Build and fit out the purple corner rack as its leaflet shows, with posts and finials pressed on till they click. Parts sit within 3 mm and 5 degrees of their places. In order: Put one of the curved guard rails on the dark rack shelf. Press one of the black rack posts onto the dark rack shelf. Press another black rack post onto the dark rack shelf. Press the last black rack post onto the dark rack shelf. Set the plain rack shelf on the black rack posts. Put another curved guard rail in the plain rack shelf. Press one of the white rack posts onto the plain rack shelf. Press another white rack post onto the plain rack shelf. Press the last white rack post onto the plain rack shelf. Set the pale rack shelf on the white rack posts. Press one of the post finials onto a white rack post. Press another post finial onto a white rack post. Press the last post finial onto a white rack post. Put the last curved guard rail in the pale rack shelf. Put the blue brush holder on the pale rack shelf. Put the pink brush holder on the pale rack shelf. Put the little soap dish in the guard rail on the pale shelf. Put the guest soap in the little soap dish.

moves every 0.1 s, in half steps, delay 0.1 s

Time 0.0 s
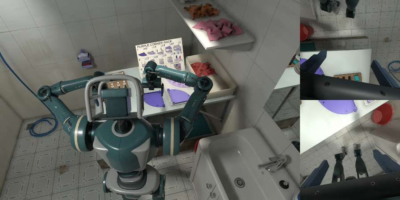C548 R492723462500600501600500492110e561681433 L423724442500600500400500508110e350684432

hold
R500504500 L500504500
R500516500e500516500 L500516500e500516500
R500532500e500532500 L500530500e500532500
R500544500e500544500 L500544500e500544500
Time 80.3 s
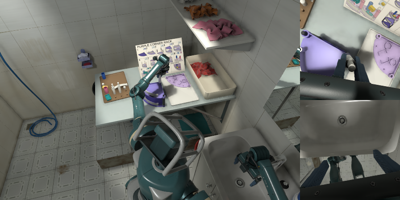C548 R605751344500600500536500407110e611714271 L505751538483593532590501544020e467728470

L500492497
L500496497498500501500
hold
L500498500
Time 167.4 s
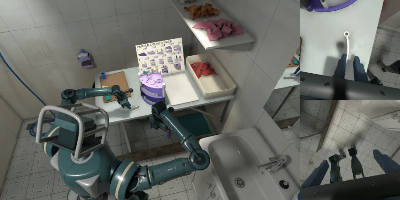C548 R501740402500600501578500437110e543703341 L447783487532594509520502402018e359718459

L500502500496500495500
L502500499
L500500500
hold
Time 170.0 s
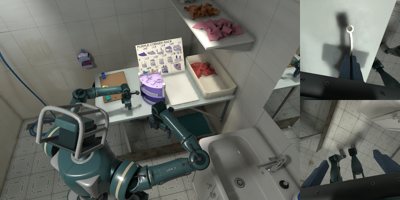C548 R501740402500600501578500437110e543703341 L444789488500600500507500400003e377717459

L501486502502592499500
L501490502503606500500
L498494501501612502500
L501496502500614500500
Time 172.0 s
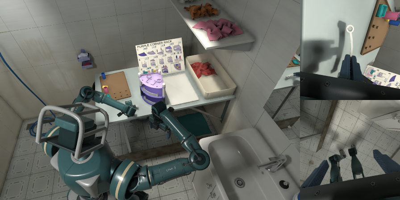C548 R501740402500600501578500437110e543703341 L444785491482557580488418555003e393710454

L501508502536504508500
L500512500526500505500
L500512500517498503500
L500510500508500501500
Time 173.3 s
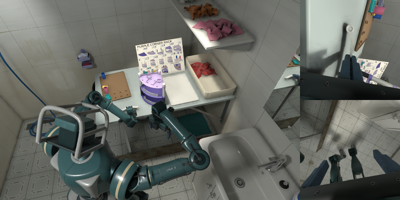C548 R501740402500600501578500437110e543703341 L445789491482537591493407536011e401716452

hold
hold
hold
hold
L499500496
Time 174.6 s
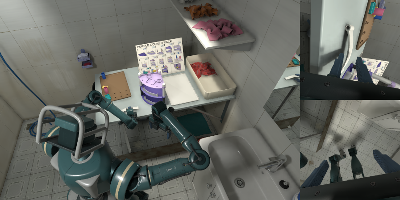C548 R501740402500600501578500437110e543703341 L446787485482541589492409540030e402715451

L500470500461490491500
L501472502453482487500
L499478506450472482508
L499490508446460478500
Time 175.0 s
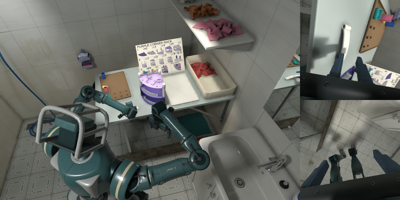C548 R501740402500600501578500437110e543703341 L446780485478566572480425563031e393707454

L500498507445452473500
L500506507449440468500
L499512506455430463500
L499516506464418462500
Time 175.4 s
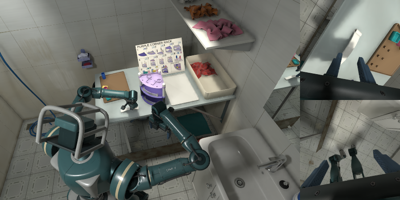C548 R501740402500600501578500437110e543703341 L445781487476594526435465567038e387712456

L499514506474406462500
L501514504485396466500
L500512503493390470500
L500510500499388478500
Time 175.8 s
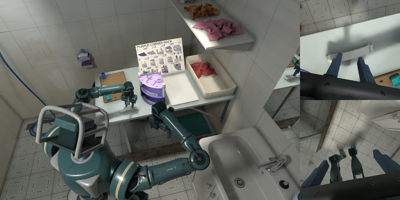C548 R501740402500600501578500437110e543703341 L445784488492600501400492505038e381717458

L502508499503384483500
L503506500503382490500
L500504500500382497500
L500504500498384501500
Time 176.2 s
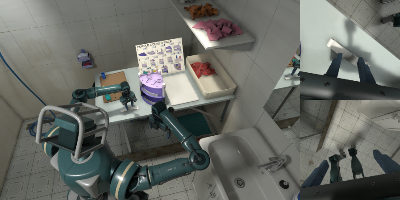C548 R501740402500600501578500437110e543703341 L445785488500600500432500427038e377718459

L500504500498388501500
L500500500500398500500e501492502
L500498500500412500500
L500496500500438500500
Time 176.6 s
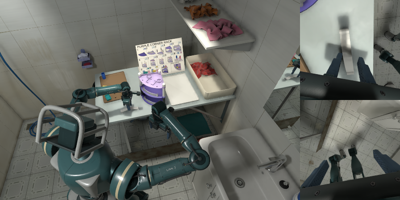C548 R501740402500600501578500437110e543702341 L445785488500600500492500400038e377718459

L500500500500460500500
L500500500500480500500
L500500500500490500500
hold
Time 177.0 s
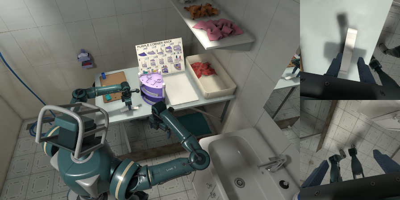C548 R501740402500600501578500437110e543702341 L445785488500600500520500402038e377717459

hold
L495504504500500500500
L490510507
L490516507500498500500
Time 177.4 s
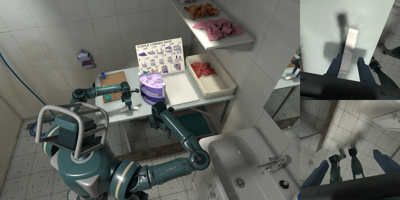C548 R501740402500600501578500437110e543702341 L444786489500600500520500402038e377718459

L494518505
L497520502
L498520501
L500516500
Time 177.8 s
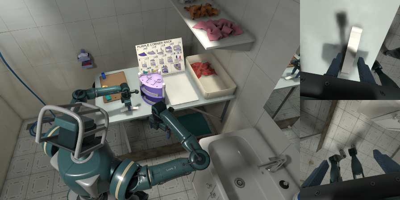C548 R501740402500600501578500437110e543702341 L444790489500600500521500402038e377720459

L501508502
L501504502
hold
hold
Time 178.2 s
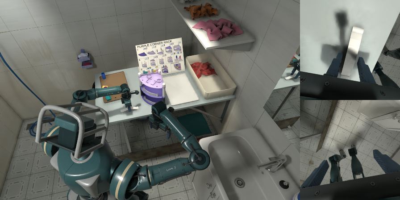C548 R501740402500600501578500437110e543702341 L444791490500600500521500402038e377720458

L499500498500500500462
hold
L500498500
hold
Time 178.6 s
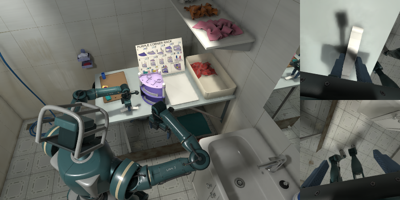C548 R501740402500600501578500437110e543702341 L443791489500600500521500402024e377720459

hold
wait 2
L500496500
L500490500
L500486500508500501500
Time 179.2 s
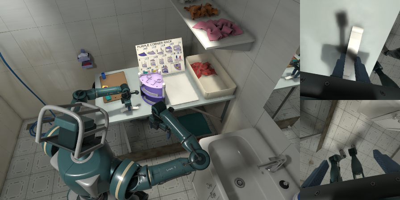C548 R501740402500600501578500437110e543702341 L444790489500600500521500402023e377720459

L500486500515500504500
L501486502524500505500
L501488502529500506500
L498492501536500508500
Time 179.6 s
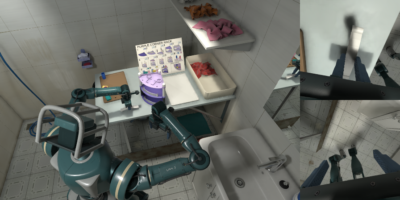C548 R501740402500600501578500437110e543702341 L444787490497599516520517403023e376716459

L500494503539500509500
L501496502539500509500
L501498502537500510500
L501500502537500510500
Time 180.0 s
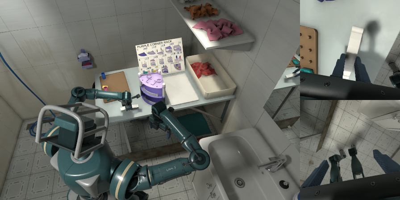C548 R501740402500600501578500437110e543702341 L444786490492591540519541411023e377713458

L502502503539500509500
L501502502539500509500
L501504502539500509500
L501504502539500509500e540500490
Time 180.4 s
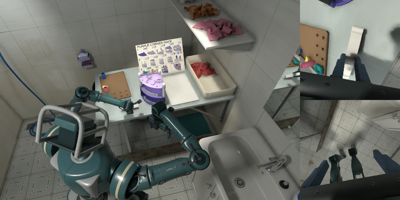C548 R501740402500600501578500437110e543702341 L444787490487573567515568428023e384713457

L501506502536500508500
L500506500533500508500
L498512501530500507500
L498512501524500505500
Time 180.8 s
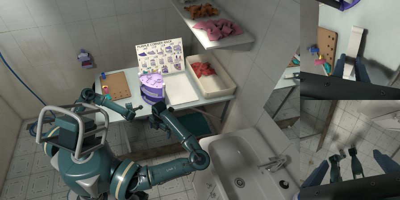C548 R501740402500600501578500437110e543703341 L445788490484556581511583445023e391714455

L500512500515500504500
L500510500
L500508500503500500500
hold
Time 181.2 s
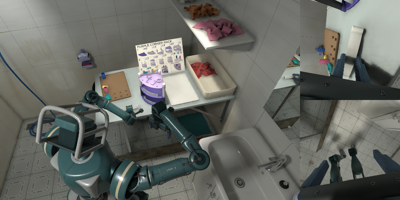C548 R501740402500600501578500437110e543703341 L445790491483547587509588454023e395718454

L500500500500500500510
L500502500500500500507
hold
hold
